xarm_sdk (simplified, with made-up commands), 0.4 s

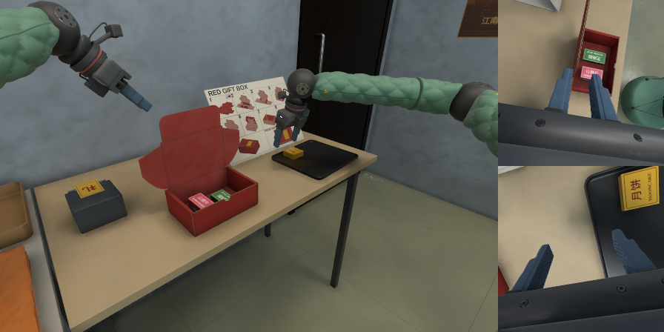R 816 -327 116, 25 1 -97, 0 -100 -1, 78. L 849 129 321, 1 -64 -76, -100 -2 0, 23. Base. Camera 197 340 485, 69 -56 -46, -64 -77 -2
right.set_servo_cartesian([816.0, -327.4, 116.5, -179.6, -14.6, 0.0])
right.set_gripper_position(601)
left.set_servo_cartesian([848.7, 129.2, 321.4, 179.8, -40.1, -88.5])
left.set_gripper_position(179)
base.move(0.0, 0.0, 0.0)

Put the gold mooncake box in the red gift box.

right.set_servo_cartesian([861.2, -422.2, 105.3, -179.6, -14.8, -0.9])
left.set_servo_cartesian([848.3, 128.9, 321.8, 179.8, -40.1, -88.5])
